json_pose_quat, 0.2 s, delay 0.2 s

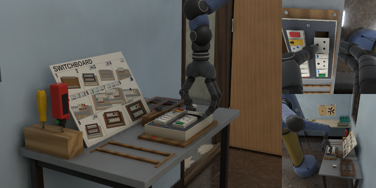R 583 -307 86, -1 0 -100, -100 10 1, 55, tips 0 -40 177, 15 37 178, -15 37 178. Camera 136 995 467, 46 -86 -23, -88 -47 -2
{"arm": {"position": [0.583, -0.307, 0.086], "rotation": [0.003, 0.672, -0.740, -0.006], "gripper": 0.055, "thumb": [0.000, -0.040, 0.177], "index": [0.015, 0.037, 0.178], "middle": [-0.015, 0.037, 0.178]}}

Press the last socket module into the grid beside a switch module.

{"arm": {"position": [0.575, -0.305, 0.075], "rotation": [0.019, 0.675, -0.737, -0.023], "gripper": 0.037, "thumb": [0.000, -0.011, 0.171], "middle": [-0.015, 0.036, 0.178]}}
